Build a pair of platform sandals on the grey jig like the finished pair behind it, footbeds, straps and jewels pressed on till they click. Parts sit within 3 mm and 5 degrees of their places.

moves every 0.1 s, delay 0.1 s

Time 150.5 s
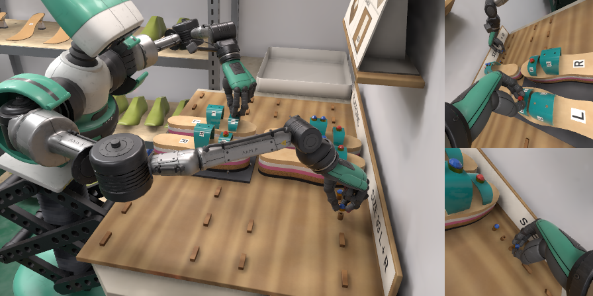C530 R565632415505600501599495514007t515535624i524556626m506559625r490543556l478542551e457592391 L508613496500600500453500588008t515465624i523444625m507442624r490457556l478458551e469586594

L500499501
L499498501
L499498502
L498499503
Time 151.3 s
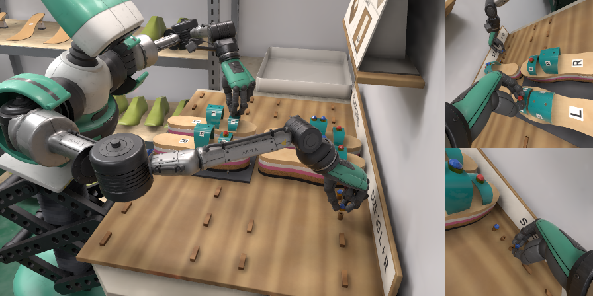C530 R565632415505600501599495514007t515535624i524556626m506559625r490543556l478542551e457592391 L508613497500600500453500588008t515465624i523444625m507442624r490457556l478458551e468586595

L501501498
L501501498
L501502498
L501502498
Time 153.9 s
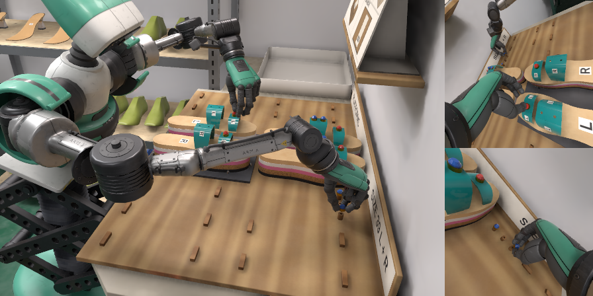C530 R565632415505600501599495514007t515535624i524556626m506559625r490543556l478542551e457592391 L511610492500600500453500588018t515470624i524436625m507437625r490460563l479461557e472583591

Lt501501501
L501509500
hold
Lt502502501
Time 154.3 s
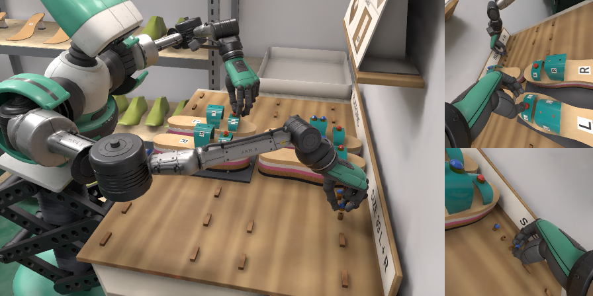C530 R564632415505600501599495514007t515535624i524556626m506559625r490543556l478542551e457592391 L510610492500600500453500588018t514469624i524436625m507436626r490460565l479461559e472584591

hold
Lt502502501
R501499500 L500508500t502503501
R501494500 L500504500
R498488502 L500499500
R486484511500498500500e491490489 L501493501
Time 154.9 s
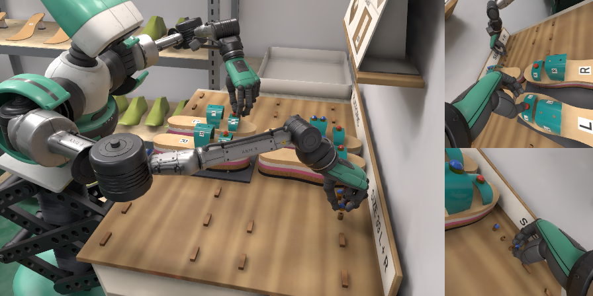C530 R565631415505600501599495514007t515535624i524556626m506559625r490543556l478542551e457591391 L511610492500600500453500588019t514470624i524436625m507436626r490460565l479461559e472584590

R471482520500495500500t501509497i498492497 L504488501t502506501i500497500m500497500
R460481526500493501500 L515484502499498499500t499504500i500495500m500496500
R457482529500491501500 L529484504500495499500t499502500
R457484531499491501500 L542488506500492499500i500498500
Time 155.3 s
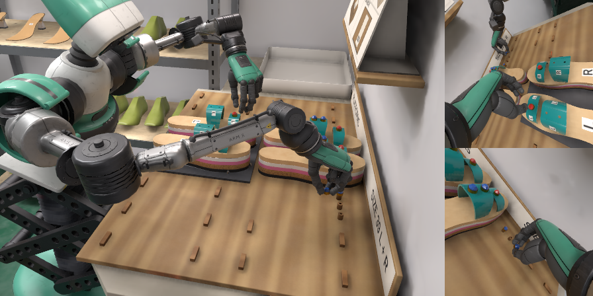C530 R554624423505600501598495520007t514535624i524555626m506559625r490543556l478542551e451588384 L514606492500600500452500588026t516475625i524434625m507433626r490460565l479461559e473583589

R456485531499491502500e484491485 L549493506499489499500r500500501e508495487
R456483531500491502500e485490488 L551498507499488499500e509495487
R455482530500491502500e487492490 L551499507499488498500e510497485
R455483530500492502500e489493492 L551500506499489498500e511499483
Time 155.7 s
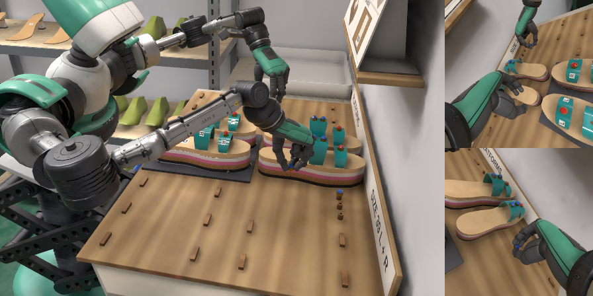C530 R536617435504600500594496533007t514535624i524555626m506559625r490543556l478542551e444585377 L533602495501600499440501580028t516475625i524432625m507432626r490460566l479461559e477581584

R456484531500492502500e491493494 L552501507499489499500e513499480
R457483532500491501500e493492496 L552501507499489499500e513499478
R456483531500491502500e495492498 L552501507500489498500e513498475
R455482531500492502500e497491500 L551504506500488498500e513497472
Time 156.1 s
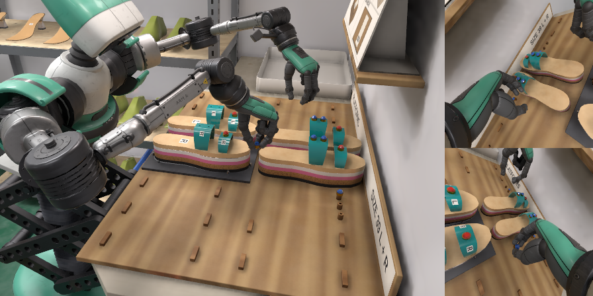C530 R517610448503600500590497544007t514535624i524555626m506559625r490543556l478542551e440582374 L555602498502600498428503569028t516475625i524432625m507432626r490460566l479461559e482580576

R455483531500492502500e499491501 L550508506499488498500
R456485532500490501500e501490503 L543515506499489498500
R458488531500490501500e502490504 L534521505500491498500
R462493527500492501500 L525525503
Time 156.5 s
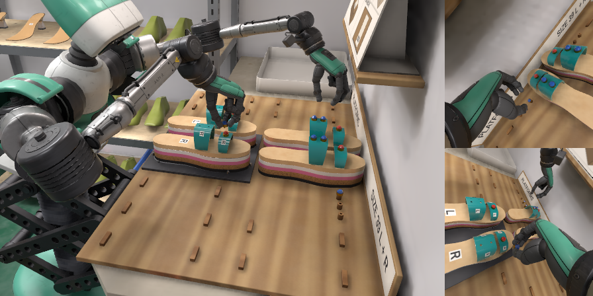C530 R498603461502600500584499555007t514535624i524555626m506559625r490543556l478542551e439578374 L575606501503600497418504557028t515475625i524432625m507432626r490460566l479461559e488580564

R468500522500494501500 L517527502500498499500
R480508514 L510531501
R491511507500499501500 L506530501
R497508503 L503525501
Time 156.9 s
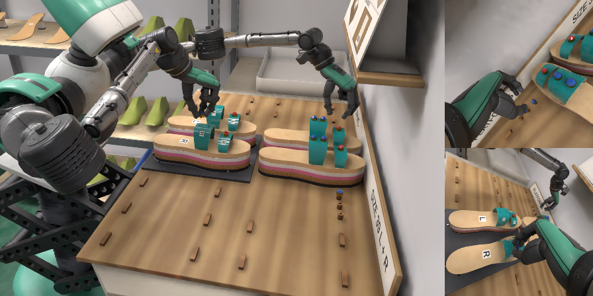C530 R485603470501600500579499562007t514535624i524555626m506559625r490543556l478542551e440576376 L583617502504600497415505553028t515475625i524432625m507432626r490460566l479461559e490585559

R499503501 L501517500
L499508499
hold
hold
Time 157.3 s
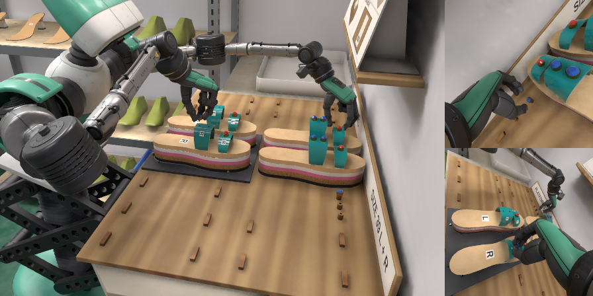C530 R484605471500600500579500562007t514535624i524555626m506559625r490543556l478542551e440577376 L584625502504600497415505553028t515475625i524432625m507432626r490460566l479461559e490588559

hold
hold
R500502501 L499501500
R500504501 L499503499
R500505501 L499508497
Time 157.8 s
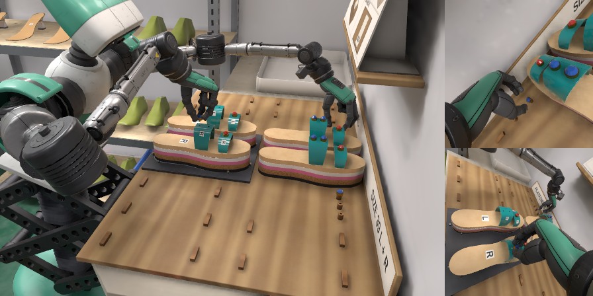C530 R484606471500600500579500562007t514535624i524555626m506559625r490543556l478542551e440577376 L584626502504600497415505553028t515475625i524432625m507432626r490460566l479461559e490589560

R500505501 L498512496
Rt503510497i499494497 L498515497
L499514499
L499510500
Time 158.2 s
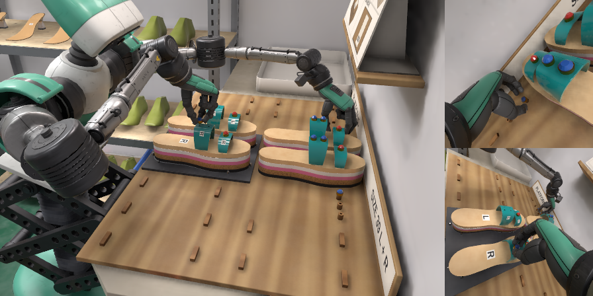C530 R484608471500600500579500562007t515535624i524555625m506558625r490543556l478542551e441578376 L583631500504600497415505553028t515475625i524432625m507432626r490460566l479461559e490591560

L499507500
hold
hold
hold
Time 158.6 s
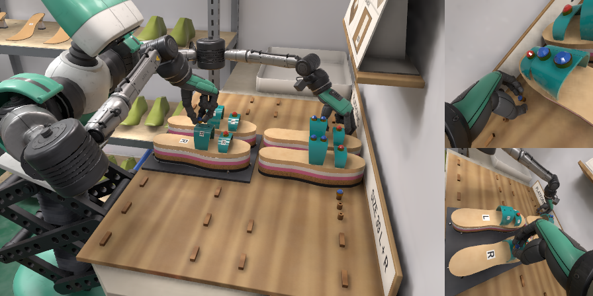C530 R484607471500600500579500562007t515535624i524555625m506558625r490543556l478542551e441578376 L583633500504600497415505553028t515475625i524432625m507432626r490460566l479461559e490592560

hold
hold
L500499501
hold
L500499500
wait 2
R499501500 Lt500493499i500504500m500506499
L501500500
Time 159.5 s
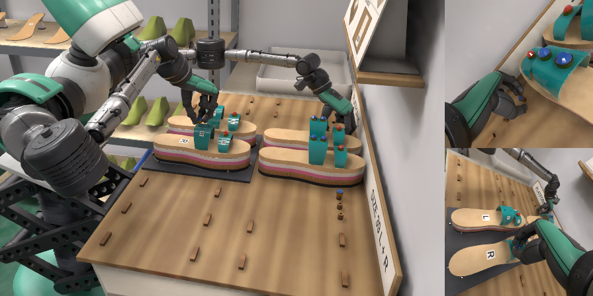C530 R484608471500600500579500562007t515535624i524555625m506558625r490543556l478542551e441578376 L583633500504600497415505553028t515475625i524432625m507432626r490460566l479461559e490592560

R499502500 Li500504500m500505500
R500503500 Lt499496500i500504500m500504500
R500504500 Li500504500m500504500
R500504500 Lt500497500i500504500m500505500
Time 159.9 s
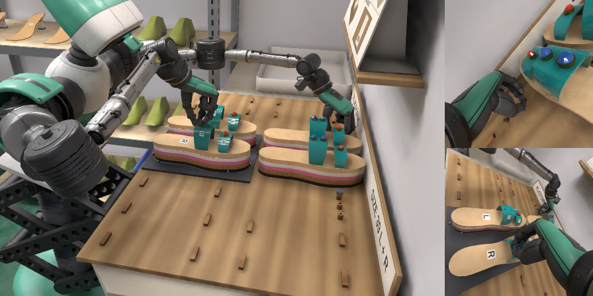C530 R484609471500600500579500562007t515535624i524555625m506558625r490543556l478542551e441578376 L584633500504600497415505553014t515467624i524437625m507439625r490460566l479461559e490592560

Lt500496500i500505500m500504500
Lt500501500i500505500m500499500
Lt500498499i499500500m499501499
Lt501493498i499501499m499504498r500500498l500500499
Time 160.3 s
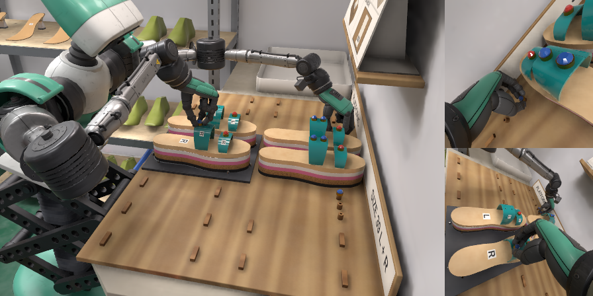C530 R484609471500600500579500562007t515535624i524555625m506558625r490543556l478542551e441578376 L584633500504600497415505553011t515467625i524442626m507441625r490460566l479461559e490592560

Lr500500497l501500497
Lt500495498m500503499r500500497
Rt501507498i499496499 L500499500t500494498i500503499r500500497l501500497
R499501500t500502500i500499500m500499500 L500498500m500503499r500500497
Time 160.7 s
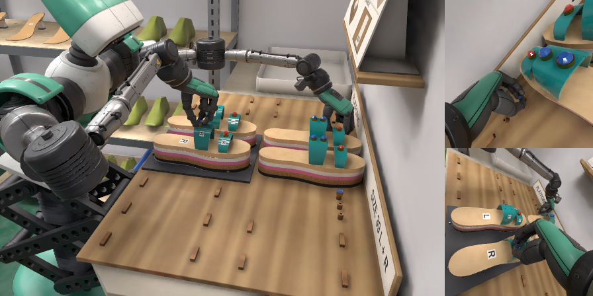C530 R484609471500600500579500562007t515535624i524555625m506558625r490543556l478542551e441578376 L584633500504600497415505553009t515465624i523441625m506442625r490460563l479461557e490592560

Rt500499500i500501500m500501500 L500496500r500500497l500500498
Rt500499500m500502500 L500493500r500500497l500500498e499494501
R499500500t500499500i500502500m500502500 L499492500
R499498500t500498500i500503500m500503500 L499493500r500499498l500499498
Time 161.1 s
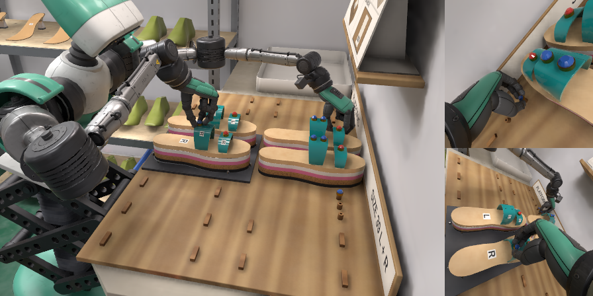C530 R484609471500600500579500562010t515533624i524556625m506560625r490543556l478542551e440579376 L584632500505600497415505553009t515465624i524441625m506442625r490460560l479461554e490591560

R500494500t500497500i500504500m500504500 L500495500
R501488501t500498500
R503485502i500504500m500501500r500499502l500499501e502491504 Lr499499498l500499499
R508490504i500504500r500498506l501498505e505493506
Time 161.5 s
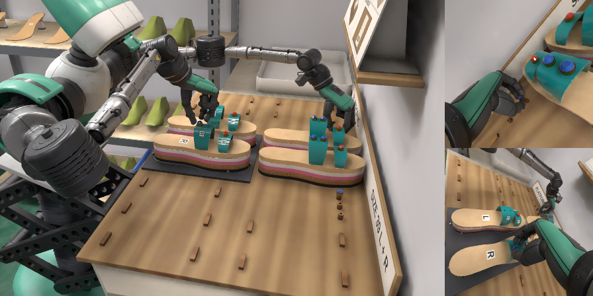C530 R484606471500600500579500562017t515530624i524560625m506564625r490543556l478542551e441578376 L584630500504600497415505553009t515465624i524441625m506442625r490459558l479460553e490590560

R512497506r500498504l500499504e507495507
R510504505m501500500r501497504l500499503e507502505 Lr500498499
R506506503r501498504l501498503e504504502
R502508501l501499503e501503500
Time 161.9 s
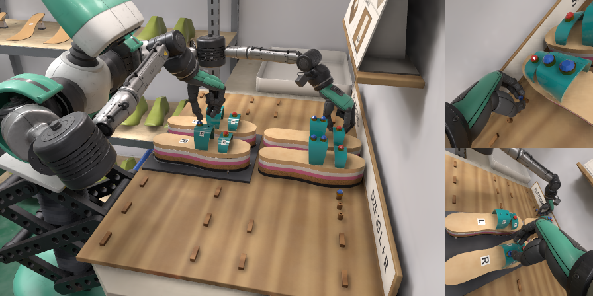C530 R489606473500600500579500562018t515530624i524564625m506563625r490540561l478540555e443576379 L584630500504600497415505553009t515465624i524441625m506442625r490458556l478459552e490590560

R500509500r500500502
R500512500r499501501l500500501
R501513500t501500500r499501501l500500501
R501514500r500501501l500500501
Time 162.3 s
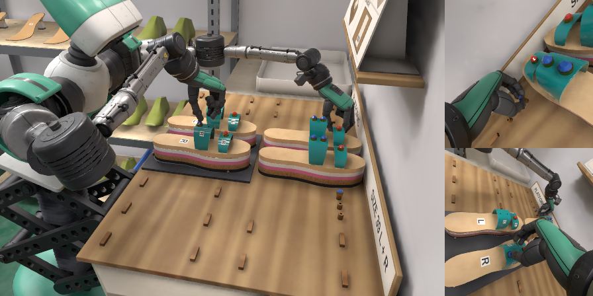C530 R489606473501600500579500562019t514530624i524564625m507563625r490540565l478539558e443576379 L583630500505600497415505553009t515465624i524441625m506442625r490457556l478459552e490590559

Rr500500501
Rr500500501
Rt502499501
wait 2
Rt502499502
hold
L503502501t499494498m500504498
Rt503499501
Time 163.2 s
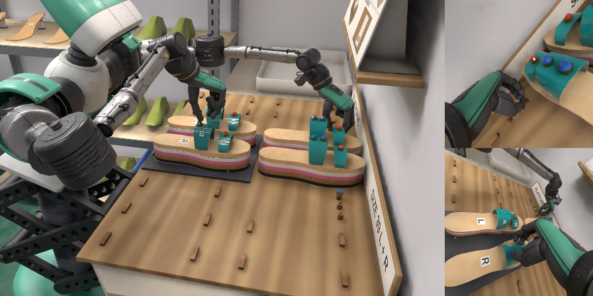C530 R489606473500600500579500562019t514530624i524564625m507563625r490540566l478539559e444576379 L583630500505600497415505553009t515465624i524441625m506442625r490457556l478459552e490590560

hold
hold
R500506500 L502495499
R500499500 L502487500
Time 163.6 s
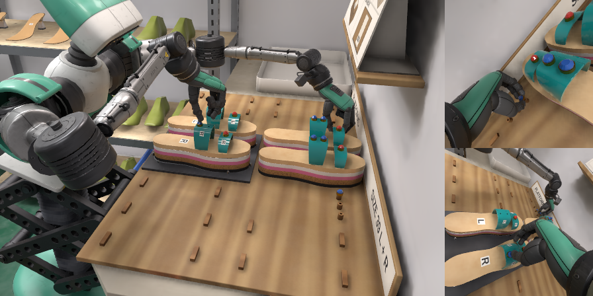C530 R489606473500600500579500562019t514530624i524564625m507563625r490540566l478539559e444576379 L583630501505600497415505553008t515465624i524441625m506442625r490457556l478459552e490590559

R502492499t503498501 L499474500
R504487497t503496500i500502500m500503500 L493462500
R515484491501502499500t499496499i499504500m500505500 L482456500500501500500
R529486484501505499500t498497499 L471460500500503500500e492482521
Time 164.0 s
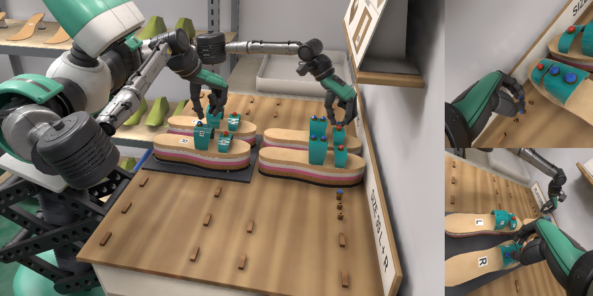C530 R490604473500600500579500562021t517528625i524564625m507564625r490540566l478539559e444576379 L583620500504600497415505553008t515465624i524441625m506442625r490457556l478459552e490586560

R540492478500508499500 L462469501500507501500i499503499e488486529
R545498475500510499500i500501500m500501501 L454479501501509501500t500492498l500499499
R547501475500510499500e504502503 L449486500501510501500t500491498i499504499m500505498
R548503474500510499500e506502505 L447491500501510502500
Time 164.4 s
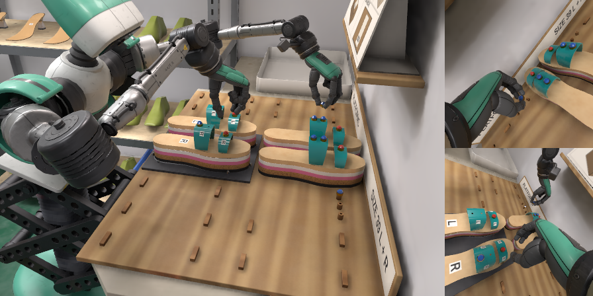C530 R505600464501600500585499553028t516525624i523568625m507568625r490540566l478539559e445576380 L568606500505600497420505560008t515465624i524441625m506442625r490457556l478459551e485581571

R548503474500509499500e507502506 L447493500500509502500
R547505474500509499500e509502508 L447494500500509502500t501491497
R547504475501509498500e510501510 L446495500501509502500
R547503475501509498500 L446494500501509502500
